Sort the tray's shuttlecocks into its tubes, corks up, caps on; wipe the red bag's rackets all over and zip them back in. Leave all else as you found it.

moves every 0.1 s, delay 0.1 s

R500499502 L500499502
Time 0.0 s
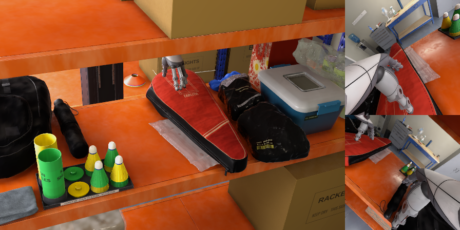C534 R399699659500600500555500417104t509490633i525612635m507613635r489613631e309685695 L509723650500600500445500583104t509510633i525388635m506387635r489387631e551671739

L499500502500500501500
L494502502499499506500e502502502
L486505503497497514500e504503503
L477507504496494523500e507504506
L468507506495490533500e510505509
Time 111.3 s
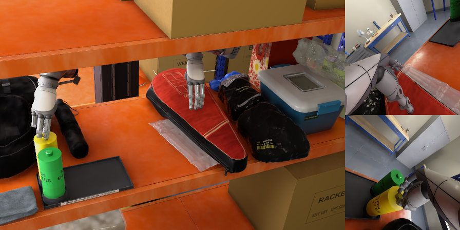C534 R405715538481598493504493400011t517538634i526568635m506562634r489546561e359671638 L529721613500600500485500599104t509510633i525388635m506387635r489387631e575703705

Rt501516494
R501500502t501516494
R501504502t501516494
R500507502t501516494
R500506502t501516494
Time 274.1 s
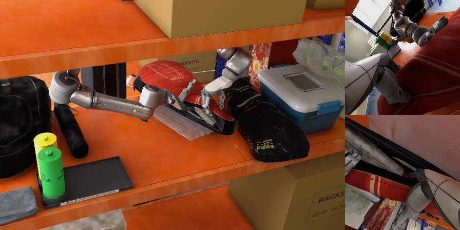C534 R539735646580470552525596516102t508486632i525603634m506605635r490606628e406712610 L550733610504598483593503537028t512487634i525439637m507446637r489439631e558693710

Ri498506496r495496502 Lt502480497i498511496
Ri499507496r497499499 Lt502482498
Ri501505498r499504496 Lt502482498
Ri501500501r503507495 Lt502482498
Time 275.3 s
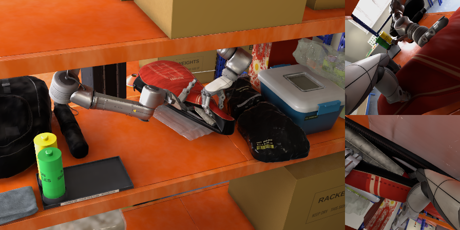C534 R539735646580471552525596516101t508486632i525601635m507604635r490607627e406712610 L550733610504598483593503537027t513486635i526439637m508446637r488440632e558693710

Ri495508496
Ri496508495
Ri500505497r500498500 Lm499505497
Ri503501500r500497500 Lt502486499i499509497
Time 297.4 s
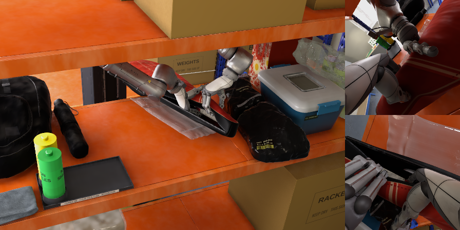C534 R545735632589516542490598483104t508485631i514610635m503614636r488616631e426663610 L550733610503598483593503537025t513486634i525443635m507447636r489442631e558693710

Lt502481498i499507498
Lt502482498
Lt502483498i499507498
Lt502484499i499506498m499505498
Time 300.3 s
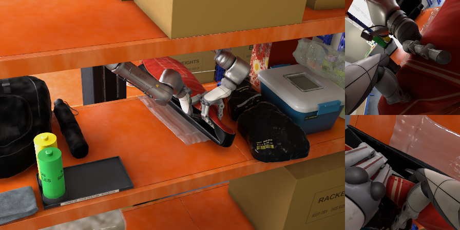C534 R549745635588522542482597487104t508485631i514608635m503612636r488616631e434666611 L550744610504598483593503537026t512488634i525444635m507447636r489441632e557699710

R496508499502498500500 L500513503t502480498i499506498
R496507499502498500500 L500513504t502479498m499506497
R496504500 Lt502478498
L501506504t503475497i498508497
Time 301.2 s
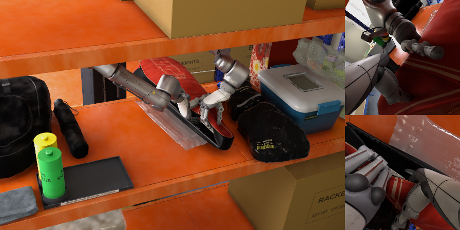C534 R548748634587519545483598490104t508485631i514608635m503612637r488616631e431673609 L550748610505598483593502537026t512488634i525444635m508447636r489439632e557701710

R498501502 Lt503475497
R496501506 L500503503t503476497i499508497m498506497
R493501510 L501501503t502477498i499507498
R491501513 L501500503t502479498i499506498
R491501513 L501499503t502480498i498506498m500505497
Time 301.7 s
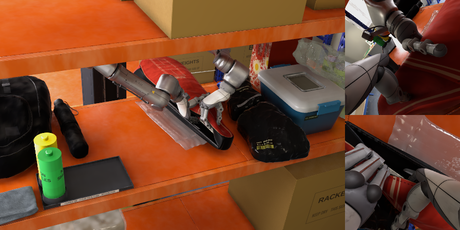C534 R546748636587520545483598490104t508485631i515608635m504612637r488616631e431672609 L549747610505598483593502537025t512487634i525444635m506447636r489439632e557701710

R491501513500500501500 Lt502481498i498506498
R491502513 Lt502481498
R491502514 Lt502481499
R491502514 Lt502480498
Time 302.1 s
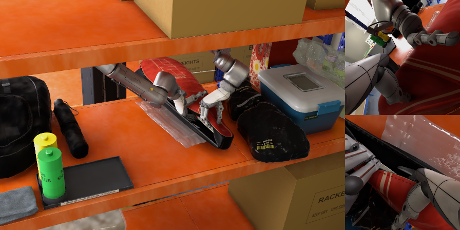C534 R543748640587520546483598489104t508485631i515607636m504612637r488616631e430670609 L549747610505598483593502537028t512489634i525442636m507447636r489439632e557701710

R490502514 Lt503477498i499509497m499506497
R490502514 Lt503475498
R491502513 Lt503472497i498511496m499507497
R492502512 Lt503472496m499507496
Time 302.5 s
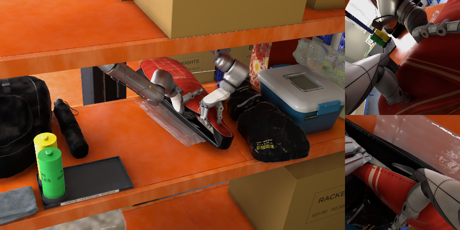C534 R540748645587520546483598489104t508485631i515607636m504611637r488616631e430667610 L549747610505598483593502537029t512490634i526442636m506447636r489439632e557701710

R495502509 Lt503475496
Lt502478497i498508497m500506497
Lt502481498i498507498
Lt502481498m500505498
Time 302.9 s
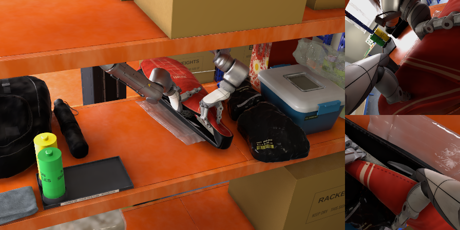C534 R539748647586521546483598489104t508485631i515607636m504611637r488616631e430666610 L549746610505598483593502536024t513486634i525443636m506447636r489439632e557701710

Ri497504498m502515497r499512496 Lt502482498
Ri499515494m501520495r496518492 Lt502482498i499508497m499505497
Ri499513495m501520494r495518492 Lt502483498i499508497m500505497r499503499
Ri499512495m501519493r495518491 Lt502482498
Ri498511495m501519492r496517490 Lt502478498i498508497m500506497r500504498
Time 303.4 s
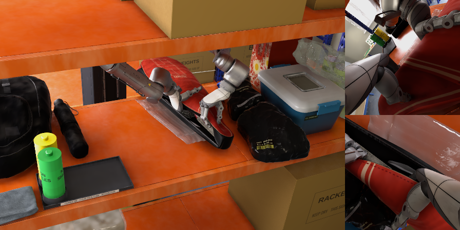C534 R539748648587520546483598489104t508486632i516615633m504622636r487624628e430666610 L549746610505598483593502537028t512489634i525442636m506447636r489439632e557701710

Ri498512494m501519492r496517490 Lt503472497i498511496m499507496r500505498
Ri501511495m501519491r496517490 Lt503468495i497513495m498508495
Ri506509496m501519491r496517490 Lt503468495
Ri508508496m501519491r496517489 Lt503472495i498510496m499507496
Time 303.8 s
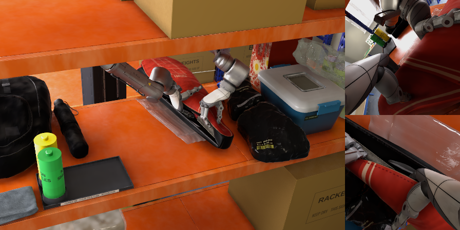C534 R539747648587520545484598489104t508485631i516626628m504626635r487628626e430666610 L549746610505598483593502537024t512486634i525445635m507447636r489439632e557701710

Ri507507496 Lt502477496i499508497m500506497
Ri507507496m500519491r495517489 Lt502481498i499506498m500505498
Ri506507496r495517489 L502504502t501484498i499505498r500503499
Lt501487499i499504499m500504499
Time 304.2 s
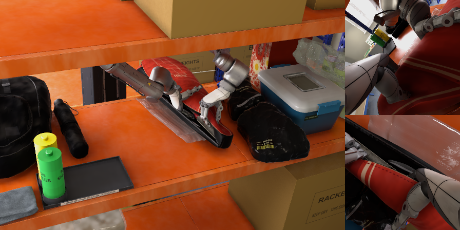C534 R539747648587519546484598490104t508485631i522628628m505628635r487629625e430666610 L549746610505598483593502536020t513483634i525445635m506448636r488440632e557701710

Rm500519491 Lt501487499i499503499m500504498r500503499
R496509501i504507495 Lt501488499i499503499m500504498
Lt502487499i499504499m500504498
Rr495517489 Lt502485499
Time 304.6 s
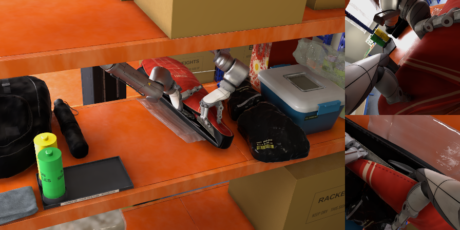C534 R539746648587519545484598490104t508486631i523629627m505628635r487630625e430666610 L549746610505598483593502537030t512490634i525442636m506446637r488439633e557701710

Lt502480499i498507498m500505497
Lt503474498i498511496m499507496r500505498
R496509501499500501500 Lt504466496i497515494m499509495
R495507501501499499500 Lt504461494i497517493m499510495r500506497
R494505500502498497500 Lt504464494i497514494
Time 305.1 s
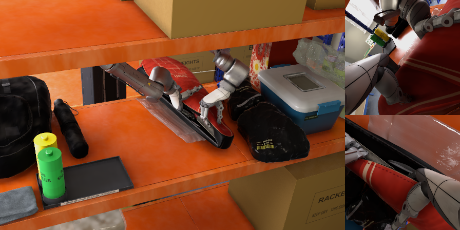C534 R539746648587519545484598490104t508486632i524629627m505628635r487630625e429666610 L549746610505598483593502537028t512489634i525443636m507447636r488440632e557701710

R493503500503498496500i502507495m500519490 Lt503471495i497510496m499507496r500504498
R493502500504498495500i502507495m500519490r496516489 Lt502481497i498505498m499504498r500502499
R494501501504498495500i501507495m500519490r496515489 Lt501488498i499503499m499503498
R494500501504498496500i501507495m499518489r496514490 Lt500492499i500502500m500502499r500501500
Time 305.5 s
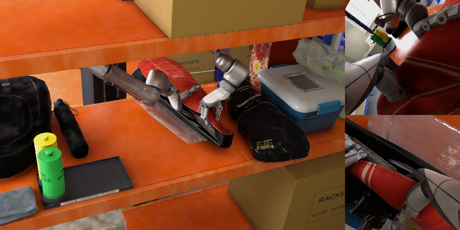C534 R538745647587511549491599494104t508486632i526632625m506634633r487635622e422675608 L549746610505598483593502537014t514478634i524446634m507449635r488442631e557701710

R495500501504498496500i501507495m499518489 Lt500494499i499502499
R495499501504498496500i501507495m498518488r496511492 Lt501494500m500503499
R495499501504498495500i501507495m498517488r496510492 Li499505498
R495499501504498495500i501507494m498516487r496509493 Lt501492500i500505499m499503498
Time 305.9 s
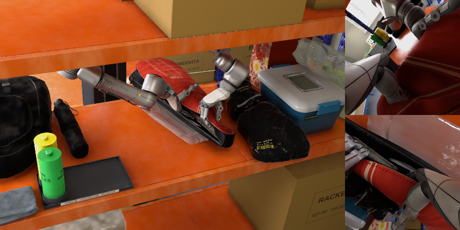C534 R537743647586501551499600499104t508486632i527638621m507642629r486643618e415684607 L549746610505598483593502537023t513484634i525441636m507447637r488440632e557701710

R495498500504498496500i501506494m498515488 Lm499504498
R495497500504498497500i501506494 Lt501488499i499507498
R493497499503499498500i500506494 Lt502486499
R492496497502500499500i500506494 Lt502485499i498509497m499506497
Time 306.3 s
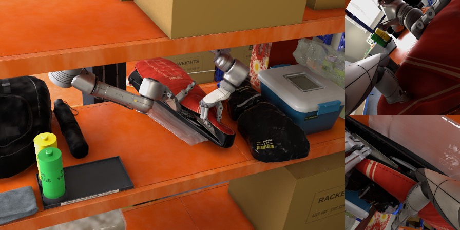C534 R535741647584492554507600504104t508486631i528643617m507651623r483649613e410693607 L549746610505598483593502537028t512487634i526439637m507446637r488440632e557701710

R492494496501500499500i500506494 Lt502480498i498510497m499507496r500504498
R493493496501500499500i501506494 Lt503474497i498512496m499508496
R494493497501500499500i501506494 Lt503471496i498513495m500509495r501505498
R494493497501500499500i501506494 Lt503472496m500508496r501504498
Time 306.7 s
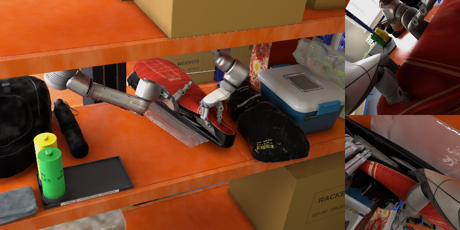C534 R532738645583488554510599506104t508486632i528647614m505657619r482652611e405695607 L549746610505598483593502537028t512488634i525442636m506447637r488440632e557701710

R494493497501500499500 Lt502476497i498509497m500506497
R493493496501500499500i500501498 Lt502480498i498506498r500502499
R492491494501500499500 Lt502483498i498505498m499504498
R490489493i500499501m500502497 Lt502486499i499505499m499503498
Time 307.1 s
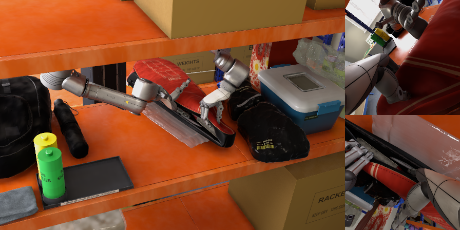C534 R530735643583485553512599508104t508486632i529652609m505658617r482652611e401696608 L549746610505598483593502537023t513485634i525444636m507448636r489441631e557701710

R489487492i500499501m500504496 Lt501487499i499504499r500501499
R488486491m500504496e489490501 Lt502488499i499504498
R487485491m500504496e488487501 Lt502487499i499506498m499504498r500502499
R486483490m500502498 Lt502485499r500502499
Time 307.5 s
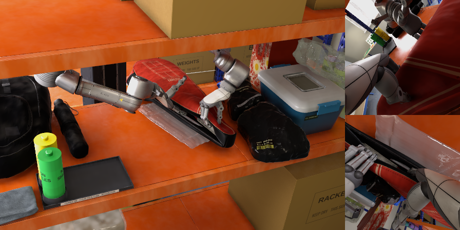C534 R525730640583485553513599509104t508486632i528650610m505661615r482652610e395693609 L549746610505598483593502537030t512490634i525441637m507446637r489439632e557701710

R484480488499499501500m501500500 Lt502479498i499509497m499506496
R482478486498499502500m500497503 Lt503472497i497513495m499509495r500504499
R483479487498500502500m500496505 Lt504464494i497516493m499511494r500505498
R487483491m500497503 Lt504460492i496517493m499511494
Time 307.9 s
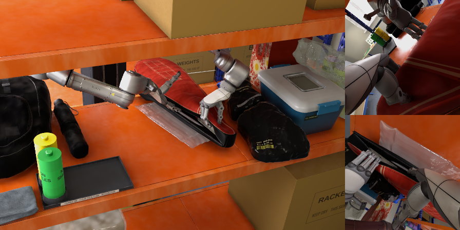C534 R518722634583486554511599508104t508486632i528650610m505661614r482652610e388685611 L550746610505598483593502537030t512490634i525442636m506446637r489439632e557701710

R494490496m500499500 Lt504463492i497515494r500505498
Rm500501498 Lt503471494i498511496m500507497r500503499
Lt501481496i500507497m500504498r500501500
Lt501487498i499503499m500502499
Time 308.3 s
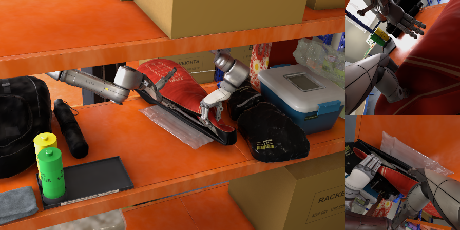C534 R514718632584488554510599507104t508486632i528650610m505659617r482652610e384682612 L550747610505598483593502537011t514477633i524448634m506451634r489443630e557701710

Lt500490499i499501500m499501499
Lt500492499i500501500m500501499r499500500
Lt501492499i500503499
Lt501491500i500504499m500502499r500501500
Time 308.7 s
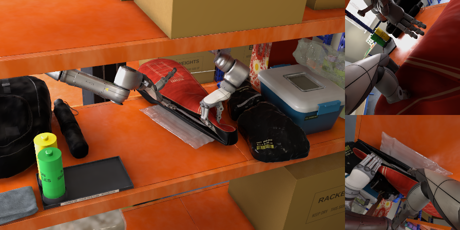C534 R514718632583488554510599507104t508486632i528650610m505659616r482652610e384682612 L550747610505598483593502537022t513484634i525442636m507449636r489441631e557701710

Lt501490500
Li499505499
Li499506498
Lt502483499i498508497
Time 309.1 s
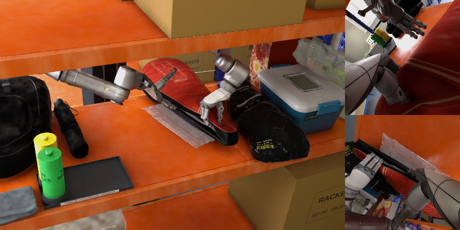C534 R514718632583488554510599507104t508486632i528650610m505659616r482652610e384682612 L550747610505598483593502537031t512490634i526439637m507447636r489441632e557701710

Lt502482499i498509497m499504498
Lt503478498i498509497r500503499
L499502502t503473497i498512496m499506497
L495502500t503469495i497514494m499507496r500504498
L490501497499502502500t503471495i498513495
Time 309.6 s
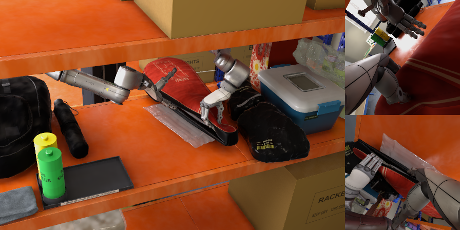C534 R514718632583488554510599507104t508486632i528650610m505659616r482652610e384682612 L550747610505598483593502537027t512488634i525442636m506448636r489441632e557701710

L487501495499503502500t503475496i498509496m500505497r500503499
L486501495500503502500t502478497i499506498r500502499
L485502495500503502500t502481497i499505498m500503498
L486501495499503502500t502483498i499504499m500502499
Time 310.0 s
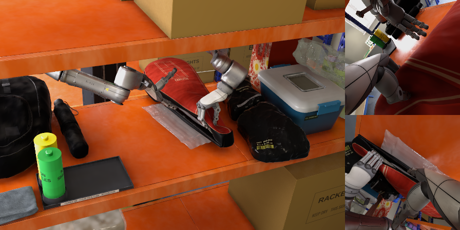C534 R514718632583488554510599507104t508486632i528650610m505659616r482652610e384682612 L545747607504598483594502534020t513484634i524446634m506450635r489442631e553700707

L486501495499503502500t502485499i499503499r500501500
L488501496t501487499i499503499m500502499
L491502498500502502500t502487499i500503499m500502499r500501500
Lt502487499m500502499
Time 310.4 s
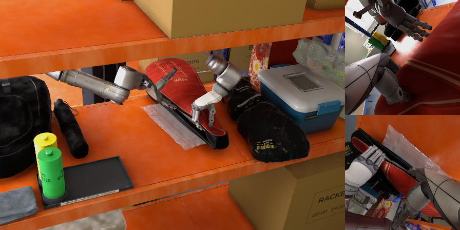C534 R514718632583488554510599507104t508486632i528650610m505659616r482652610e384682612 L540747604504598482595502531027t512488634i525442636m506449636r489441632e548699703

Lt502484499
Lt503478498i498508497m500504498r500502499
L499501504t503472497i497511496m499506497r500503499
L499502504500500502500t503468496i497513495
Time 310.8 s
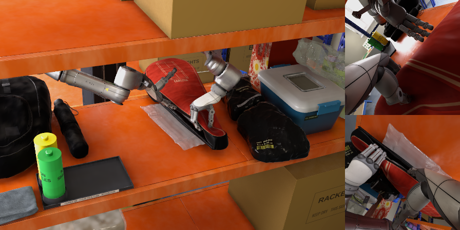C534 R514718632583488554510599507104t508486632i528650610m505659616r482652610e384682612 L539747604504598483595502530030t512491634i525441636m507448636r489441632e546698702

Lt501483500i501495501m500488502r500487502
Lt496515500i503458501m502452502r500454500
Lt494538492i503434491m501428492r500438492
Lt495535490i499441484m499437484r500446487
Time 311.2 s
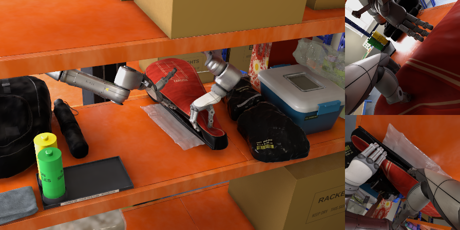C534 R514718632583488554510599507104t508486632i528650610m505660616r482652610e384682612 L540747604504598483595502530047t511492635i526428638m507431639r488425634e546698702

Lt497529487i497465486m498466486r500471488
L499501504t498517489m499488492r500488493
Lt499510492i499498499m500498498
Lt500505496r500498499
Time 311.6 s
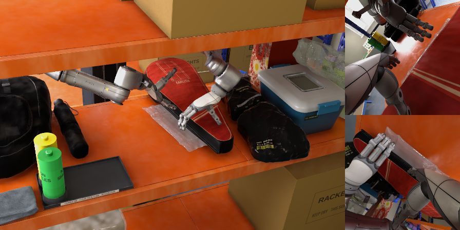C534 R514718632583488554510599507104t508486632i528650610m505660616r482652610e384682612 L539747604503598483595503530104t506533622i525370623m506370624r488371621e546698702

Lt500500499
Lt500498501
hold
Lt500499501
hold
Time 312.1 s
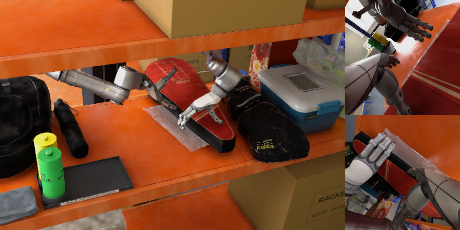C534 R514718632583488554510599507104t508486632i528650610m505660616r482652610e384682612 L539748604502599483595503530104t506536618i525370623m506370623r488369620e546698702

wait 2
L499499503t500501500
L498494501499496502500
L496488500498493503500e510499506
L495484499498491503500e511500509
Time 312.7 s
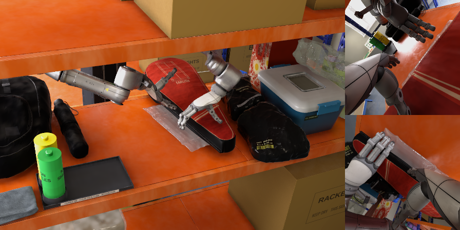C534 R514718632583487554510599507104t508486632i528650610m505660616r482652610e384682612 L539746603502598483594504533104t506536619i525370623m506370623r488369620e547699703

L495483499498490503500t500501499e510501507
L494483498498490504500t500497502
L494484498497491504500t501494504
L495484498497492504500t501493505
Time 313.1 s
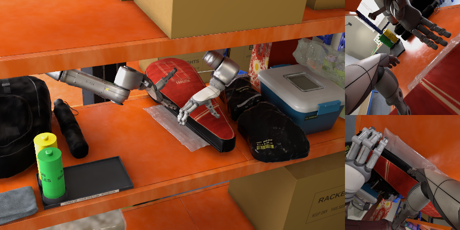C534 R514718632583488554510599507104t508486632i528650610m505660616r482652610e384682612 L536739602500598480588510546104t506535620i525370623m506370623r488369620e553699707

L496486499498492503500
L497491500499495502500
hold
hold
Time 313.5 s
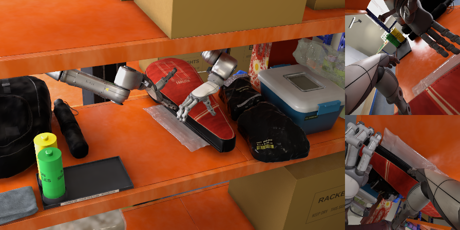C534 R514718632583488554510599507104t508486632i528650610m505660616r482652610e384682612 L535735601498598478583514554104t507529624i525370623m506370623r488369620e556700709

L500499502
L501499502
L511501503498500499500
L525505504496499499500
L540509504495499499500
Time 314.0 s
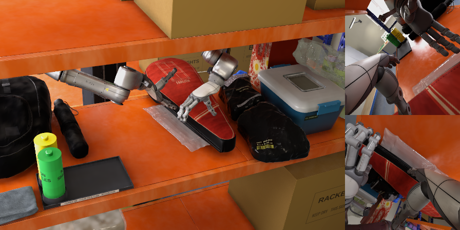C534 R514718632583487554510599507104t508486632i528650610m505660616r482652610e384682612 L536735600498597477584514553104t507529624i525370623m506370623r488369620e557700710

L547512504494499498500
L541515504495499498500
L529518504496499499500
L515521503
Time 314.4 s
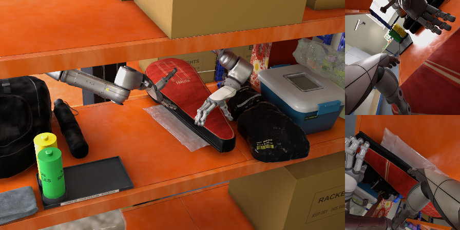C534 R515718632583488554510599507104t508486632i528650610m505660616r482652610e384682612 L554741600500595470583517553104t507529624i525370623m506370623r488369620e559702712

L505524502499499499500
L500524502
L500520503
L500513503
